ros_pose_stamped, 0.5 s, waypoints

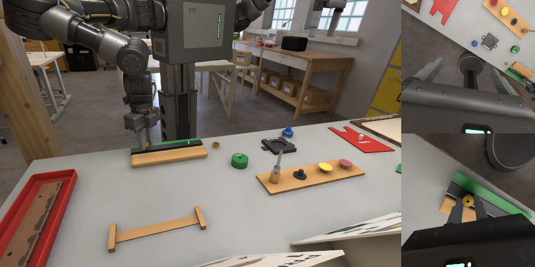R 349 -392 42, 0 0 -100, -42 91 0, 26. L 545 185 385, 0 0 -100, 0 -100 0, 110. Camera 930 -590 414, -70 52 -49, 58 81 3
right_pose: {position: {x: 0.3493, y: -0.3921, z: 0.0422}, orientation: {x: 0.213, y: -0.977, z: 0.001, w: 0.000}}
right_gripper: {position: 0.0257}
left_pose: {position: {x: 0.5454, y: 0.1848, z: 0.3849}, orientation: {x: 1.000, y: 0.000, z: 0.000, w: 0.000}}
left_gripper: {position: 0.1100}

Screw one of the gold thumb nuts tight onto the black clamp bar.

right_pose: {position: {x: 0.3484, y: -0.3919, z: 0.0410}, orientation: {x: -0.360, y: -0.933, z: 0.001, w: 0.000}}
right_gripper: {position: 0.0000}
left_pose: {position: {x: 0.5456, y: 0.1848, z: 0.3851}, orientation: {x: 1.000, y: 0.001, z: 0.000, w: 0.000}}
